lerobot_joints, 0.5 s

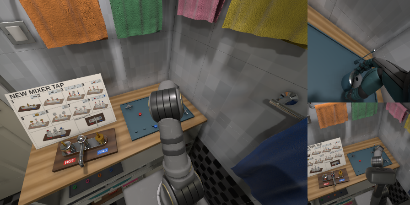R joints 0 30 -34 101 47 22 -38, 529 -227 44, 0 0 -100, 90 -44 0, 61, tips 13 2 105, 20 76 105, 5 76 105. Torso joints 467. Base. Camera 13 122 623, 65 -32 -69, -45 -90 0
{"j1.pos": -0.4, "j2.pos": 30.0, "j3.pos": -34.2, "j4.pos": 100.5, "j5.pos": 46.5, "j6.pos": 21.5, "j7.pos": -37.6, "grip.pos": 76, "thumb_x.pos": 12.7, "thumb_y.pos": 2.4, "thumb_z.pos": 104.6, "index_x.pos": 20.2, "index_y.pos": 75.7, "index_z.pos": 105.3, "middle_x.pos": 5.3, "middle_y.pos": 76.1, "middle_z.pos": 105.3, "t1.pos": 466.9, "forward.pos": 0.0, "left.pos": 0.0, "turn_left.pos": 0.0}

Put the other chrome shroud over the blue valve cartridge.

{"j1.pos": 0.4, "j2.pos": 30.3, "j3.pos": -33.2, "j4.pos": 100.8, "j5.pos": 47.4, "j6.pos": 20.7, "j7.pos": -38.5, "grip.pos": 64, "thumb_x.pos": 12.7, "thumb_y.pos": 7.4, "thumb_z.pos": 104.6, "index_x.pos": 20.2, "index_y.pos": 70.7, "index_z.pos": 105.3, "middle_x.pos": 5.4, "middle_y.pos": 71.1, "middle_z.pos": 105.3, "t1.pos": 466.9, "forward.pos": 0.0, "left.pos": 0.1, "turn_left.pos": 0.0}
